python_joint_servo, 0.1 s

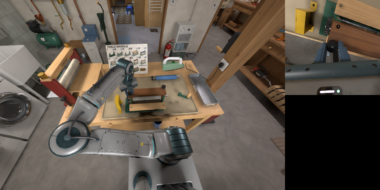R joints -92 73 -104 122 68 92 125, 397 206 214, 0 0 -100, 39 -92 0, 27. Torso joints 599. Base. Camera -4 145 740, 59 -4 -81, -7 -100 0
arm.servo_j([-1.612, 1.267, -1.810, 2.129, 1.191, 1.604, 2.184])
arm.gripper.move(0.027)
torso.move(0.599)
base.move(0.000, 0.000, 0.000)

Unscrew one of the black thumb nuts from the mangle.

arm.servo_j([-1.613, 1.263, -1.807, 2.129, 1.189, 1.600, 2.165])
arm.gripper.move(0.000)
